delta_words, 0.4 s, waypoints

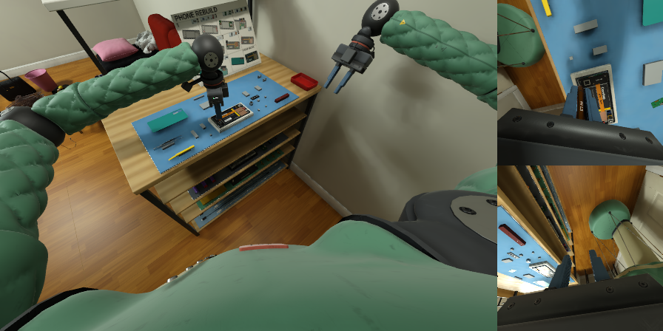R 306 349 574, -40 86 -31, 62 0 -79, 34. L -115 422 517, 0 100 0, -18 0 98, 12. Base. Camera 506, 0 83 55, 100 0 0

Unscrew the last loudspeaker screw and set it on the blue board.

R right 0 L up 2 cw 21 close 12 B500500500
